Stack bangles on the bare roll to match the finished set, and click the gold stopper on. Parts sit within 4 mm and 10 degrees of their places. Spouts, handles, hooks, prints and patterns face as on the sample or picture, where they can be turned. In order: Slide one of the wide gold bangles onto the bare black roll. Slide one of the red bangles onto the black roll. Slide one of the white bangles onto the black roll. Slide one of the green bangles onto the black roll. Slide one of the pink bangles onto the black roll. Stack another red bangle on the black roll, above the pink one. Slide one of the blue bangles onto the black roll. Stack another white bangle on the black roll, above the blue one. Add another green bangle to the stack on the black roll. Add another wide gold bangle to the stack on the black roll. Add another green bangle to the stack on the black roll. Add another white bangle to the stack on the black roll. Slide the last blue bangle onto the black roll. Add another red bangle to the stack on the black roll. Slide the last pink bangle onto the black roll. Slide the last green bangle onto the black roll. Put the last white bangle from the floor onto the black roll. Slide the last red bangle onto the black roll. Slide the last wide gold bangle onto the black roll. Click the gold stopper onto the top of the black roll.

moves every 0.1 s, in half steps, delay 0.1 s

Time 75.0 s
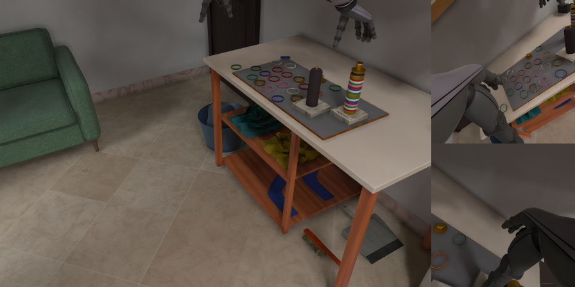C537 R607612544500600500588500547096t515488623i526605624m505606625r484606622l460602603e553521469 L494600585500600500412500453096t515512623i526395624m505394625r484394622l460398603e402526542

hold
Lm500502500
Lm500519499r501511501l500502501
Lm500544485r504542494l505524507
Lm500556462r505563467l511553495
Li500501500m500542456r504552447l512561467
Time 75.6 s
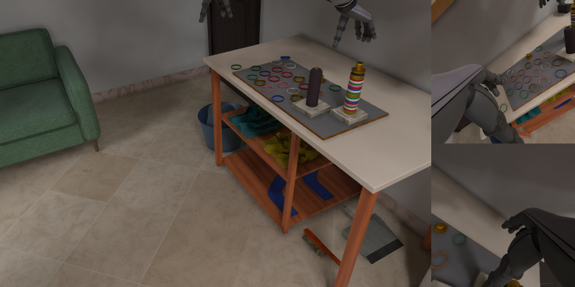C537 R607612544500600500588500547096t515488623i526605624m505606625r484606622l460602603e553521469 L494600585500600500412500453086t515512623i526395624m505426618r486422621l463412609e402526542

Lm500519468r501524456l507540453
Lr500505478l502512465
Li500499500m500501493r500501493l499499484
Li500501501m500500495r500500495l500499494
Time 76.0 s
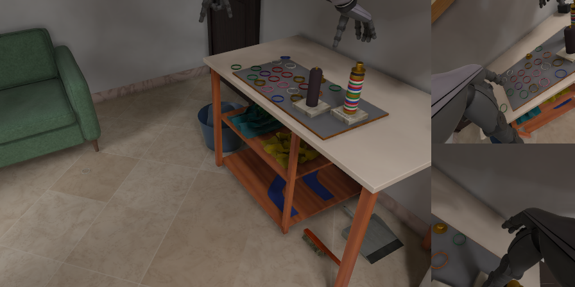C537 R607612544500600500588500547096t515488623i526605624m505606625r484606622l460602603e553521469 L494600585500600500412500453071t515512623i526396625m505457579r489461571l473463564e402526542

R513492494500504500500 L508500503500494500500t500497501i499508501r500499496
R537480486498508498500 L521500508500486500500t500493501i499512501l500500498
R562468472499514496500 L538500515500476500500t500490501i499512500
R576456463499520494500 L547500521500468500500t500489501i499511500
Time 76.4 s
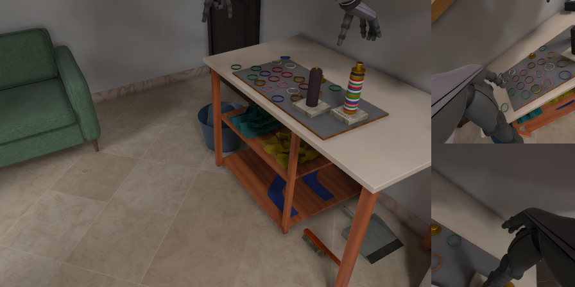C537 R612610542501600500590499544096t515488623i526605624m505606625r484606622l460602603e553522468 L496600586500600500415500447062t515507624i525405626m505456574r489460566l473463560e404529540

R578456449499524494500 L551500521500464500500t500490500i499510500
R578456439501524494500 L553500522502464500500t500489500i500505500
R592444425504526490500 L565500522502462500500t500489500i500505500
R514494500500500498500 L507498495500506498500t500495500i499506500
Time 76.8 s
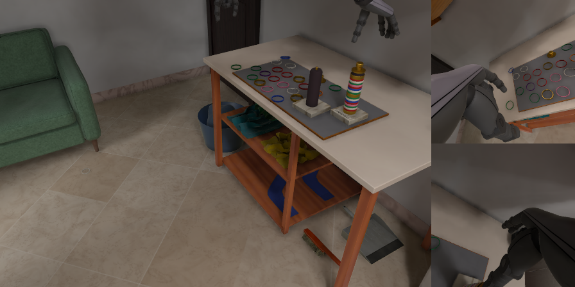C537 R620606534502600499595499533096t515488623i526605624m505606625r484606622l460602603e553526463 L505601591500600500432500427043t515494624i524416626m505456574r489460566l473462560e418542533

Lt501487499i499517498m500500497r500500497l500500498
Lt501477497i498526495l500500497
Lt501474496i498523495m500500497r500500497
Lt501480496i499513497m500500497r500500497l500500498
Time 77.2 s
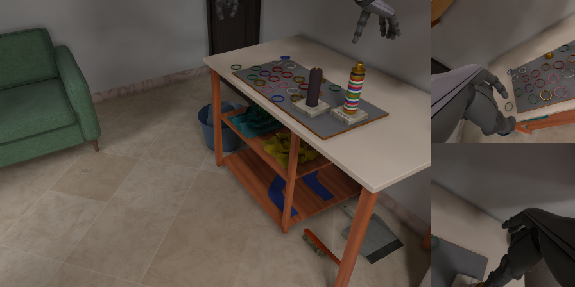C537 R620606534502600499595499532096t515488623i526605624m505606625r484606622l460602603e553526463 L504600589500600500428500431014t516476623i522437623m505456572r489460564l473462557e417541533

R504500501500500500500 Lt501490497i500503499m500500497r500500497l500500498
R500504500 Lt500497499m500500497r500500497l500500498
R494510497 Lm500500497r500500497l500500498
R489514496 Lm500500497r500499497l500500498
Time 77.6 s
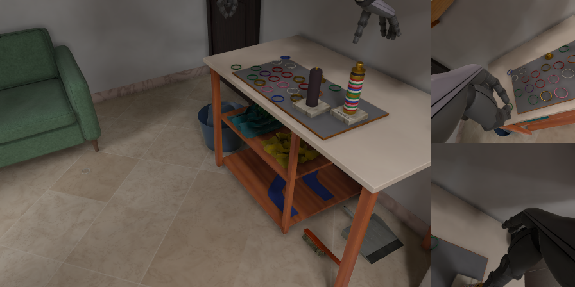C537 R621606534502600499595498532096t515488623i526605624m505606625r484606622l460602603e553527463 L505600590500600500427500431000t517462620i521444621m505456568r489460560l473462555e416541533

R490512496 Lm500500497l500499498
Lm500500497r500499498l500499498
R502498500 Lr500499498l500499498
Lm500499498r500499499
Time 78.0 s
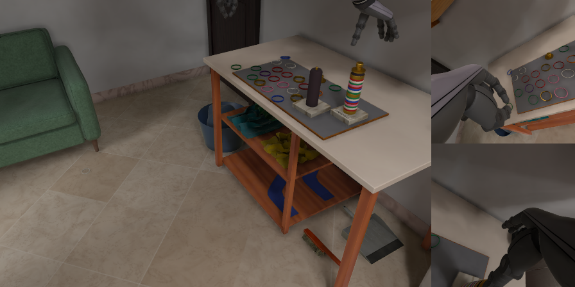C537 R620608533502600499595499532096t515488623i526605624m505606625r484606622l460602603e552528463 L505600590500600500427500431000t516462620i521444621m505456564r488459557l473462553e416541533

Lt499513504i501488505m500500507r500501507l500501505
Lt498517504i501485505
Lt499518504i502483504
Lt499514501i501487501m500500505r500500504l500500504
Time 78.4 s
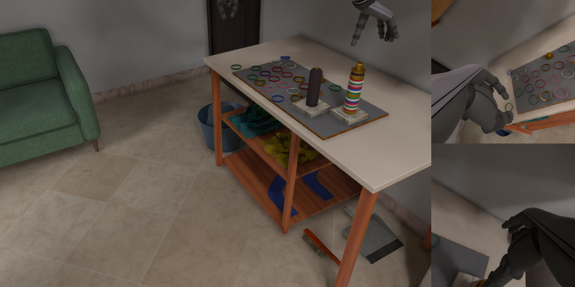C537 R619608533502600499595499532096t515488623i526605624m505606625r484606622l460602603e551528463 L505600590500600500427500431016t515475624i522432625m505456570r489460563l473462557e416541533

Lt500511500i501489500r500500503
Lm500500503
hold
hold
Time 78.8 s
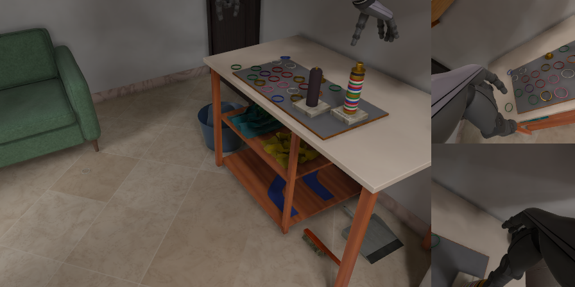C537 R619608533502600499595499532096t515488623i526605624m505606625r484606622l460602603e551528463 L505600590500600500427500431034t515487624i524419626m505457574r489460566l473462560e416541533

R493514481495504505500 L513500506500492500500
R487528459490508512500 L528500513500482500500
R483540434486514520500 L544500516500472500500
R480546419484518524500 L551500519500464502500
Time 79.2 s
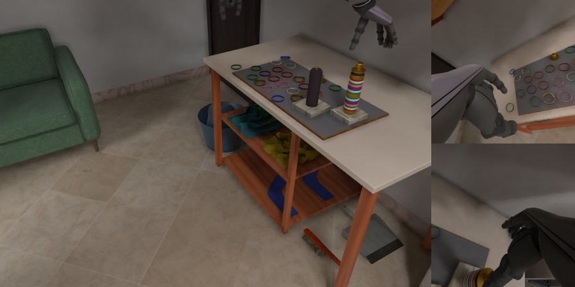C537 R617612527496600494596506529096t515488623i526605624m505606625r484606622l460602603e551529461 L508600591501600500433500425036t515488624i524419626m505456574r489460566l473462560e420543532

R480546407482520523500 L555500522500462502500
R485540402484520520500 L555500522500462500500
R487534398487520514500 L555500522502462500500
R492530395488520510500 L553500520502464500500
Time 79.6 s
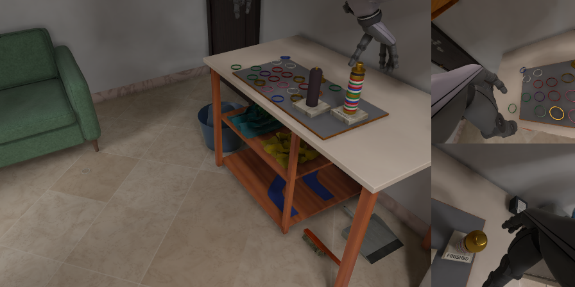C537 R613621507479597485596523513096t515488623i526605624m505606625r484606622l460602603e550534454 L520600596500600499456500410036t515488624i524419626m505456574r489460566l473462560e439551527

R497522392489518504500 L544500516502470500500
R498514394492516501500 L532500514500478500500
R493508391493516495500 L517500507500488502500
R491502389494514491500
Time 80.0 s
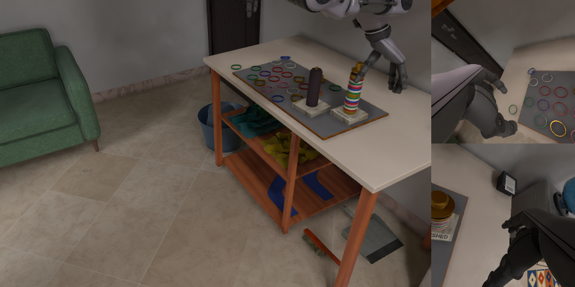C537 R612625485474595481597526498096t515488623i526605624m505606625r484606622l460602603e544543442 L528600599500600499475499403036t515488624i524419626m505456574r489460566l473462560e455553526

R483494389494510489500
R476486394494506487500
R467476399495504485500
R458470405495502483500
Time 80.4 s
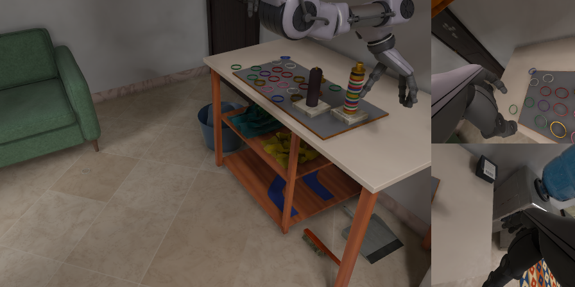C537 R608623462482596479598516491096t515488623i526605624m505606625r484606622l460602603e532551425 L529600599500600500476499403036t515488624i524419626m505456574r489460566l473462560e457554526

R445464411497498483500
R437458420497496485500
R431452429496494487500
R426448438498492489500
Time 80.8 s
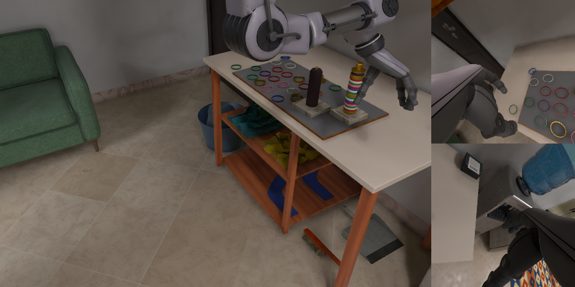C537 R597614444494597477600505492096t515488623i526605624m505606625r484606622l460602603e514554406 L529600599500600499476499403036t515488624i524419626m505456574r489460566l473462560e457554526

R420446447498490489500
R421446456499490492500
R435454468499492496500
R451464479500494498500
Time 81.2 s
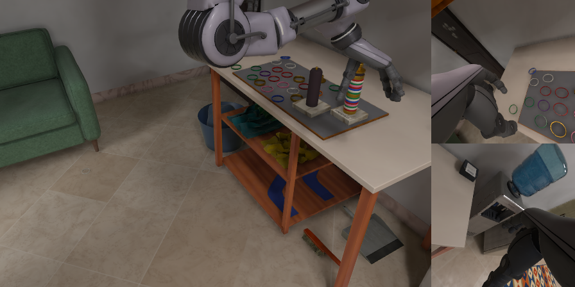C537 R581603433502597476600498499096t515488623i526605624m505606625r484606622l460602603e497549390 L529600599500600500476499403036t515488624i524419626m505456574r489460566l473462560e457554526

R473480489
R490494496
hold
hold
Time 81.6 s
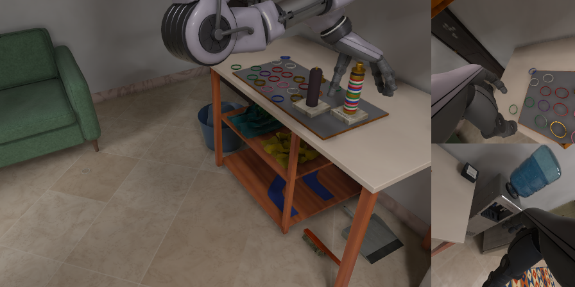C537 R576599431503597476600497501096t515488623i526605624m505606625r484606622l460602603e491546384 L529600599500600500476500403036t515488624i524419626m505456574r489460566l473462560e457554526

hold
B498502495
B495506487
B492511477
B488516468
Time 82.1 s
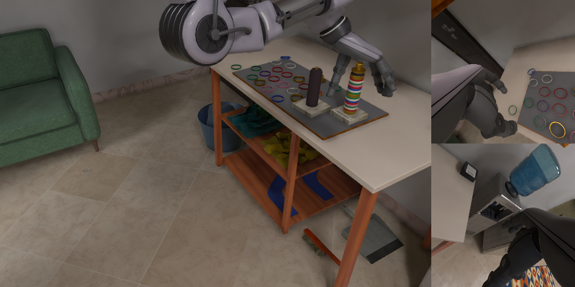C537 R574599430503597476600497499096t515488623i526605624m505606625r484606622l460602603e489546384 L530600599500600500474500403036t515488624i524419626m505456574r489460566l473462560e457554527

B485521459
B482525451
B479529442
B477531436
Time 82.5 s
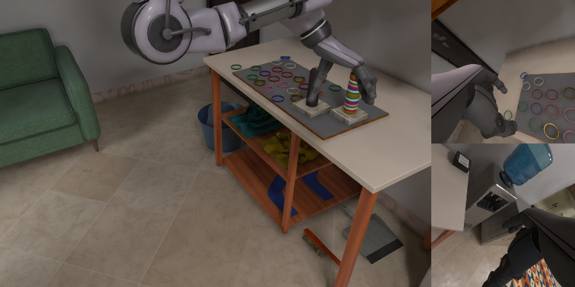C537 R561599423500597476599497488096t515488623i526605624m505606625r484606622l460602603e471546388 L537600596499600500463500407036t515488624i524419626m505456574r489460566l473462560e456554533

B476535430
B474537426
B473540422
R498500502498500500500 B472541418
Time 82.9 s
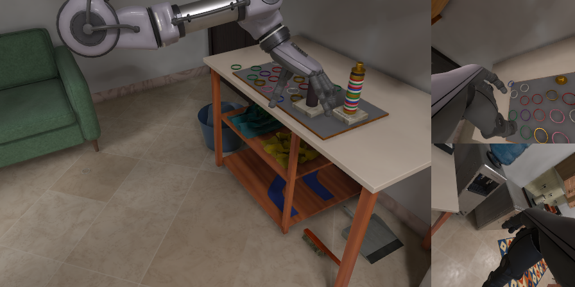C537 R537599416495597477595497468096t515488623i526605624m505606625r484606622l460602603e441546398 L547600590499600500445500416036t515488624i524419626m505456574r489460566l473462560e456554544

R500500502 B471543416
B471543415
B472542417
R502500498 B472541417
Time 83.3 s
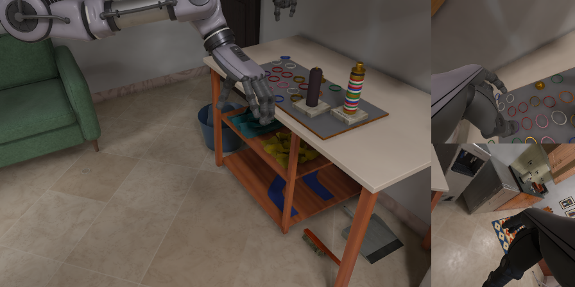C537 R506599414490597478584497446096t515488623i526605624m505606625r484606622l460602603e409546420 L558600580499600500427500432036t515488624i524419626m505456574r489460566l473462560e458554557

B472540420
B474537426
B476535430
B478531437
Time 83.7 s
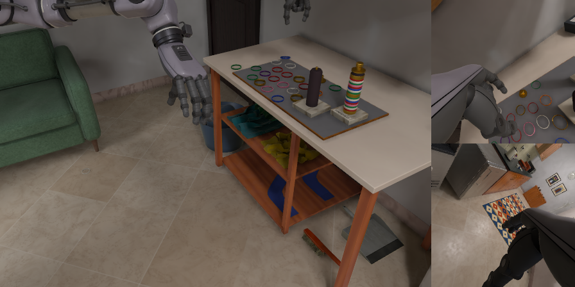C537 R476599418485597481569497428096t515488623i526605624m505606625r484606622l460602603e384546447 L566600567499600500413500451036t515488624i524419626m505456574r489460566l473462560e464554569

B480528444
B482525450
B485520460
B488515468
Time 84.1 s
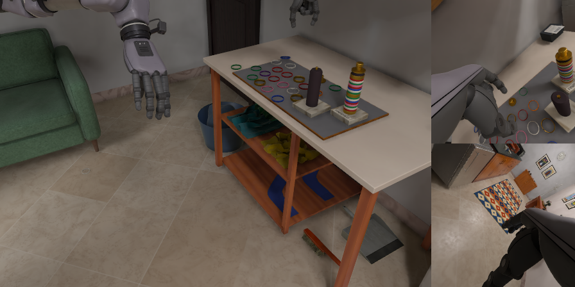C537 R456599426482597484556497417096t515488623i526605624m505606625r484606622l460602603e370546470 L570600558499600501406500466036t515488624i524419626m505456574r489460566l473462560e470554577

B492511477
B495506486
hold
hold
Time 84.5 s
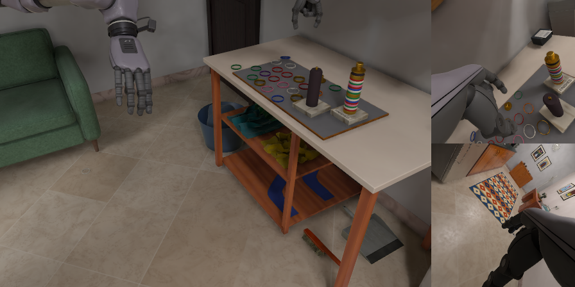C537 R448599430481597485550497413096t515488623i526605624m505606625r484606622l460602603e365546481 L571600554500600500404500473036t515488624i524419626m505456574r489460566l473462560e472554579

hold
hold
hold
hold
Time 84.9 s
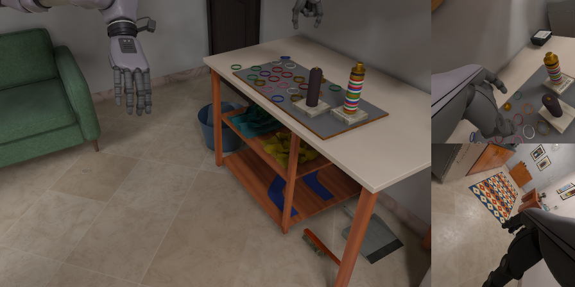C537 R448599429481597485550497413096t515488623i526605624m505606625r484606622l460602603e365546481 L571600553500600500404500473036t515488624i524419626m505456574r489460566l473462560e472554579

R500502500 L500502500
R500508500e500508500 L500508500e500508500
R500518500e500520500 L500518500e500520500
R500530500e500532500 L500530500e500532500
R500538500e500538500 L500538500e500538500
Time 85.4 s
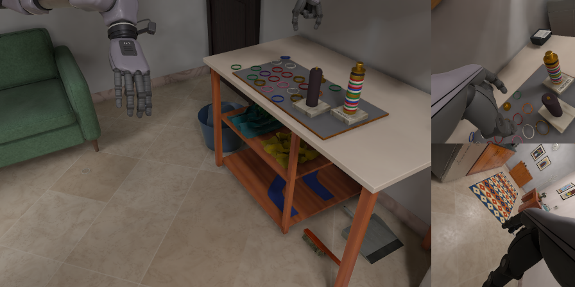C537 R448601430481597485550497413096t515488623i526605624m505606625r484606622l460602603e365548481 L571602553500600500404500473036t515488624i524419626m505456574r489460566l473462560e472555579

R500548500e500542502 L500548500e500542500
R500554500e502542502 L500554500e498542498
R500550500e502542502 L500550500e500542500
R500542500e500542500 L500542500e500542500
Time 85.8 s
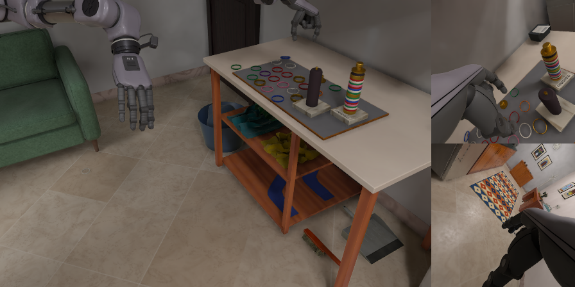C537 R448611430481597485550497413096t515488623i526605624m505606625r484606622l460602603e365556481 L571612553499600500404500473036t515488624i524419626m505456574r489460566l473462560e472564579

R500540500e500542500 L500540500e500542500
R500542500e500542500 L500542500e500542500
R500540500e500542500 L500540500e500542500
R500540500e500542500 L500542500e500542500
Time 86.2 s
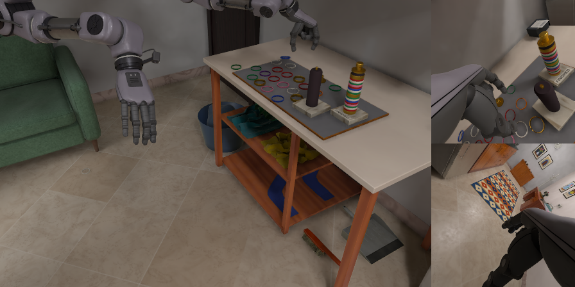C537 R448620430481597485550497413096t515488623i526605624m505606625r484606622l460602603e365565481 L571621553499600500404500473036t515488624i524419626m505456574r489460566l473462560e472573579

R500540500e500542500 L500540500e500542500
R500542500e500542500 L500540500e500542500
R500542500e500542500 L500542500e500542500
R500540500e500542500 L500540500e500542500
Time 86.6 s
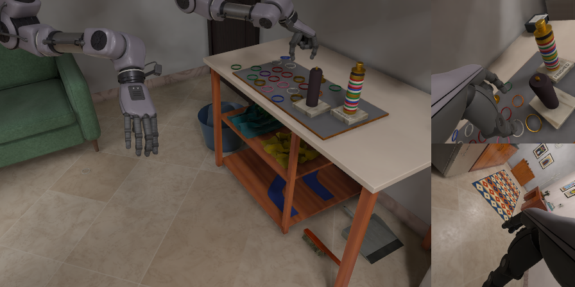C537 R448629430481597485550497413096t515488623i526605624m505606625r484606622l460602603e365574481 L571630553500600500404500473036t515488624i524419626m505456574r489460566l473462560e472582579

R500542500e500542500 L500542500e500542500
R500542500e500542500 L500542500e500542500
R500542500e500542500 L500542500e500542500
R500540500e500542500 L500540500e500542500
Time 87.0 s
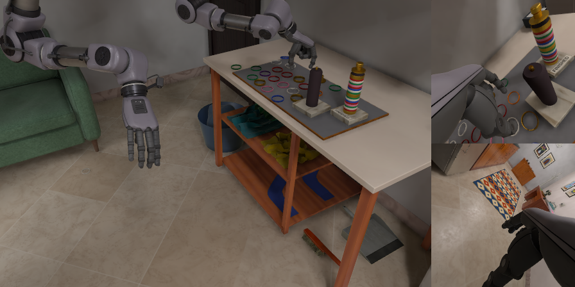C537 R448638430481597485550497413096t515488623i526605624m505606625r484606622l460602603e365583481 L571639553500600500404500473036t515488624i524419626m505456574r489460566l473462560e472590579

R500540500e500542500 L500540500e500542500
R500540500e500542500 L500540500e500542500
R500536500e498542498 L500536500e500542500
R500528500e499540496 L500528500e500542500
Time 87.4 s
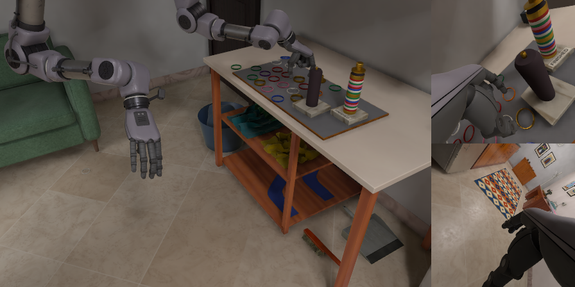C537 R448647430481597485550497413096t515488623i526605624m505606625r484606622l460602603e365592481 L571648553500600500404500473036t515488624i524419626m505456574r489460566l473462560e472599579

R500518500e498526498 L500518500e500528500
hold
hold
L506506523
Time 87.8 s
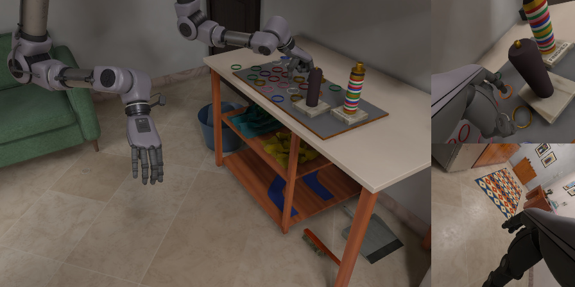C537 R448651430481597485550497413096t515488623i526605624m505606625r484606622l460602603e365598481 L571652553500600500404500473036t515488624i524419626m505456574r489460566l473462560e472605580

L511512551
L516518580
L520522593500500498500
L521524599
